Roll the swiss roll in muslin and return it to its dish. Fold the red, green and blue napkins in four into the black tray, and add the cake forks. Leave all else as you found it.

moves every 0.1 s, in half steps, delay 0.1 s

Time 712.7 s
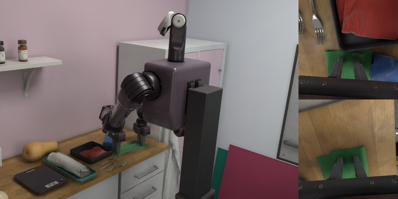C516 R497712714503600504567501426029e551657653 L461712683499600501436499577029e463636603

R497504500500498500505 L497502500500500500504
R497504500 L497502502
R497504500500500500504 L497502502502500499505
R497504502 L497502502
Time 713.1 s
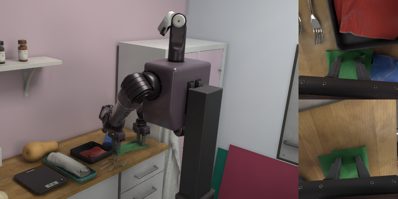C516 R496712714502600504567502426037e550657653 L460712684499600501436499577037e463635604

R497504502500500500504 L496502501500500500504
R495502503 L494502502
R495502503503500500504 L494502502500500500504
R495502503 L496502501
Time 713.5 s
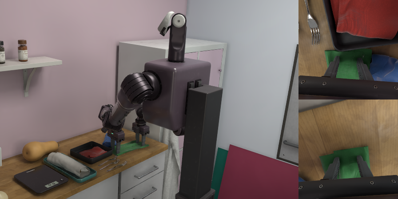C516 R495712715503600504567501426046e550656655 L459712685499600501436499577045e463634605

R497504502500500500504 L496502501500500500505
R497504502 L495502503
R497504502500500500504 L495502503500500500504
R495502503 L495502503
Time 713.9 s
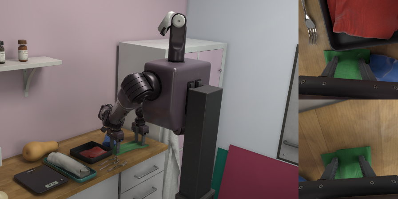C516 R494712716503600504567501426054e549656656 L458712686499600500436499577054e463633606

R495502503503500500504 L497502502500500500504
R495502503 L497502502e495486511
R497504502501500502497 L497502502e494484512
Le494484512
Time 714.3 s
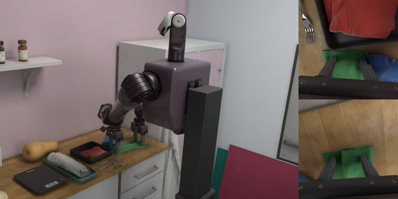C516 R493712718503600504567501426059e549656658 L457712687499600500437499577058e462630608

Le492482510
R499502498501500502509 Le492482510
R497502500501500502510 L497502500500500500504
R498502501503500500506 L497502500
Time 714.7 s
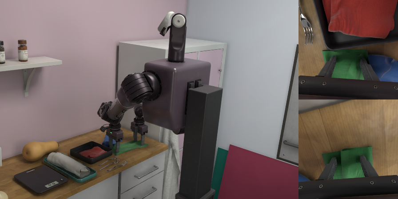C516 R493712718503600504567501426056e548656658 L457712687499600500437499577058e461628610

R497502502503500500506 L497502500502500499508
hold
R498504501 L499502498500500500505
R497504502
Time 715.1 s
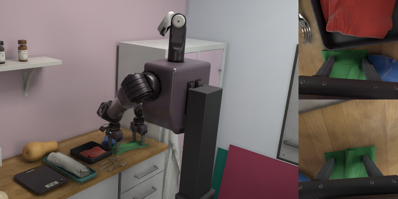C516 R492712718503600504567501426066e548656659 L456712688499600501437499577070e461627611

R497504502501500502504 L500502497
Le498492504
Le497484510
R500502497503502500504 L500502497500500500504
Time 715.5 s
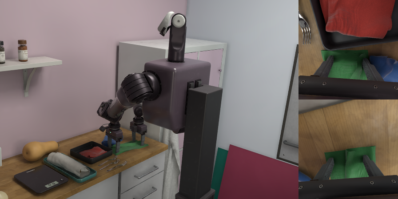C516 R492712719503600504567501426070e548655660 L456712688499600501437499577070e461626611

hold
R500504497501500502504 L500502497500500500505
R499504498
hold
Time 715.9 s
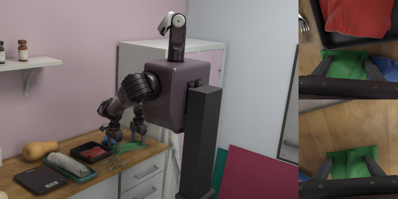C516 R491712719503600504567501426078e548655660 L456712688499600500437499577079e461624613

hold
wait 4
R500498497
R500494497
R502486499
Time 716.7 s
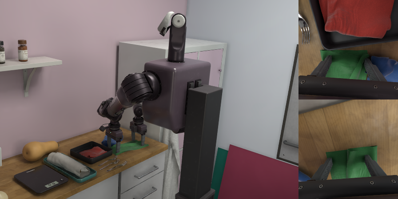C516 R491711719503600504567501426078e548655660 L456712688499600500437499577079e461624613

R500478497
R499474496
R499476498
R500482497
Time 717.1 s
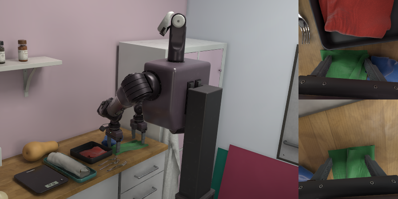C516 R491707719502600504567502426078e545655657 L456712688499600500437499577079e461624613

R500486497502500499493
R502492496
R504498495500502500500
R506500491500504500493
